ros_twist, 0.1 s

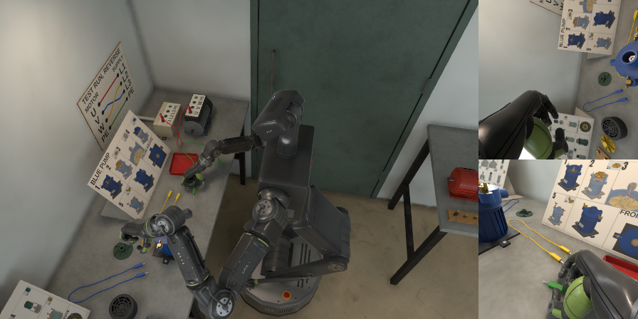R 428 -31 817, -11 48 -87, 97 25 1, 10, tips 18 29 107, 18 65 108, 7 43 74, -10 40 66, -21 39 59. L 442 418 1171, 28 50 -82, -87 49 0, 8, tips 17 -30 106, 18 -64 108, 6 -43 75, -10 -40 66, -21 -39 60. Base. Camera -5 792 2220, 15 -59 -80, -98 -21 -3

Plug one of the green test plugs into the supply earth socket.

right_twist: {linear: {x: 0.002, y: -0.003, z: -0.027}, angular: {x: 0.00, y: 0.00, z: 0.00}}
right_gripper: {position: 0.010}
right_thumb: {thumb_x: 0.000, thumb_y: 0.000, thumb_z: 0.000}
right_index: {index_x: 0.000, index_y: 0.000, index_z: 0.000}
right_middle: {middle_x: 0.000, middle_y: 0.000, middle_z: 0.000}
right_ring: {ring_x: 0.000, ring_y: 0.000, ring_z: 0.000}
right_little: {little_x: 0.000, little_y: 0.000, little_z: 0.000}
left_twist: {linear: {x: 0.000, y: 0.000, z: 0.000}, angular: {x: 0.00, y: 0.00, z: 0.00}}
left_gripper: {position: 0.008}
left_thumb: {thumb_x: 0.000, thumb_y: 0.000, thumb_z: 0.000}
left_index: {index_x: 0.000, index_y: 0.000, index_z: 0.000}
left_middle: {middle_x: 0.000, middle_y: 0.000, middle_z: 0.000}
left_ring: {ring_x: 0.000, ring_y: 0.000, ring_z: 0.000}
left_little: {little_x: 0.000, little_y: 0.000, little_z: 0.000}
cmd_vel: {linear: {x: 0.000, y: 0.000}, angular: {z: 0.00}}
